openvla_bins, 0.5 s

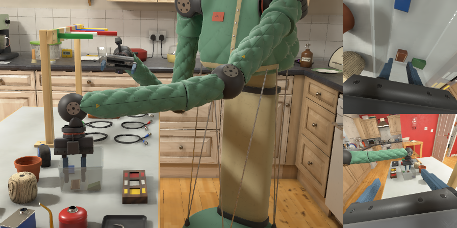R -214 -179 1581, 1 40 -92, -99 -12 -6, 110. L -286 190 1180, 1 100 6, 99 -2 16, 37. Camera 529, 2 -97 -26

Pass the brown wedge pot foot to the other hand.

128 128 128 128 128 128 255 128 137 132 126 130 129 86
